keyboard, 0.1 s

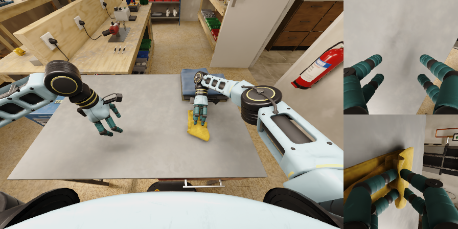R 137 498 299, -9 56 -82, -6 -83 -56, 1, tips 19 -11 130, 19 6 132, -19 9 132, -19 -10 130. L -228 396 230, 14 99 0, 34 -5 -94, 58, tips 19 37 131, 19 -37 131, -19 -37 131, -19 38 131. Base. Head 0 55. Camera 661, 0 82 57, 100 0 0

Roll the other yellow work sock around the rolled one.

R> x1 L> x1
